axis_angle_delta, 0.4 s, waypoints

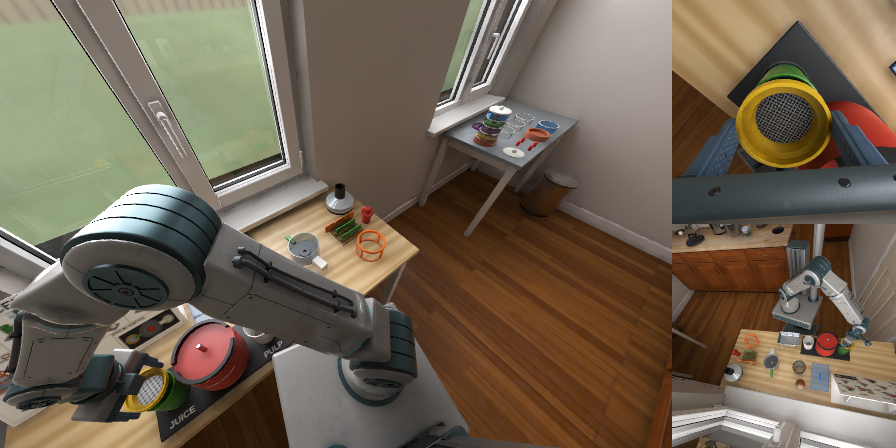R 214 498 146, 0 1 -100, 91 -42 0, 82. Base. Camera -4 120 775, 61 -26 -75, -39 -92 0

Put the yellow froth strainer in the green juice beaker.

position: 0.0 0.0 -0.9; rotation: -0.49 -0.73 0.47 0.1; gripper: 7.7
base: 0.0 0.0 0.0
